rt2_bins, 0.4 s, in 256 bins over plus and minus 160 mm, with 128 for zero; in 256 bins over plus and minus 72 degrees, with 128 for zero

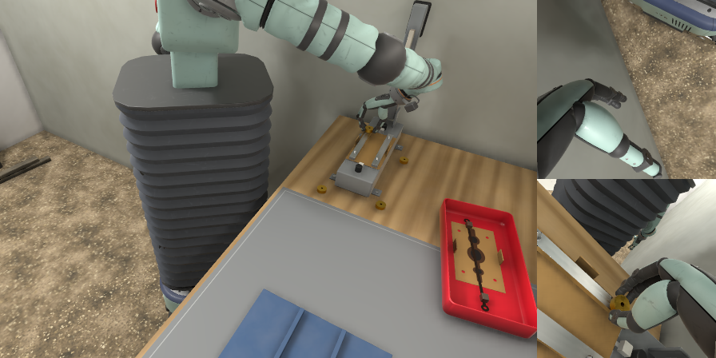R 451 -98 839, 0 0 -100, -77 64 0, 17, tips 13 25 104, 20 54 105, 5 55 104. L -102 383 500, -68 30 -67, -70 0 71, 81, tips 13 10 103, 18 -89 104, 3 -89 105. Base. Camera -2 -906 1366, 15 75 -64, 98 -17 3

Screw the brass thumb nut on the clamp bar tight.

0 128 127 128 128 127 59 255 127 129 129 128 126 127 128 126 128 128 128 128 128 128 128 0 128 128 128 128 128 128 128 128 128 128 128 128
